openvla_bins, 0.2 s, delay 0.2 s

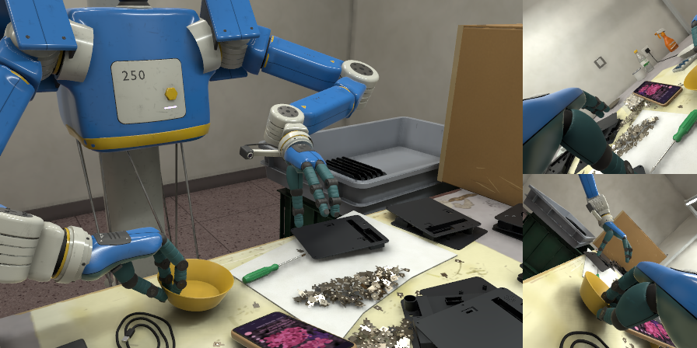R -132 160 637, 39 77 51, 77 -57 28, 0, tips 16 39 124, 25 50 125, 5 53 125. L 85 69 769, 12 97 -23, -30 25 92, 96, tips 16 12 123, 21 -106 124, 4 -106 126. Base. Camera 1155, 0 -94 -33

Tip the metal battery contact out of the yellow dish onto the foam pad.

128 128 128 128 128 128 0 128 128 128 128 129 129 128 128 128 128 128 128 128 128 128 255 128 128 128 128 128 128 128 128 128 128 128 128
